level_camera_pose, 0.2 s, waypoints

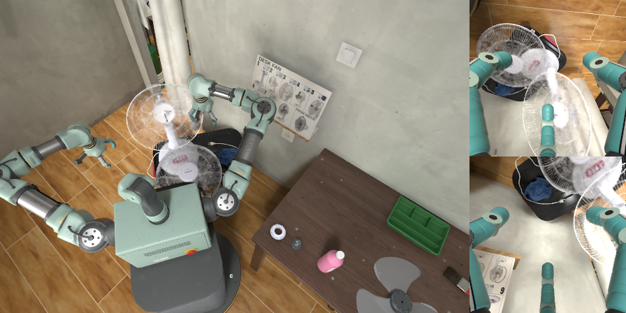R -136 942 836, 3 98 17, -71 -10 70, 99, tips 0 -58 147, 50 29 147, -50 29 147. L -606 1022 667, -4 97 23, -100 -6 7, 91, tips 0 54 147, 47 -27 147, -46 -27 147. Base. Camera 1949, 0 84 54, 100 0 0
R466736459503598517429490570099t500500500i500500500m500500500 L348756417496597523400494507091t500500500i500500500m500500500 B500500500

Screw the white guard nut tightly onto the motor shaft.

R468727451500600501442499581099 L348750408500600501401500514092
